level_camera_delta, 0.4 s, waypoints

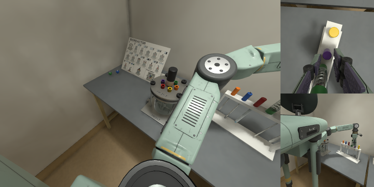R 595 340 241, 12 99 -10, -59 -1 -81, 28. Base. Head 22 45. Camera 1351, 0 70 71, 100 0 0

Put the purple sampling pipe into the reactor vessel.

R503520498500500500500
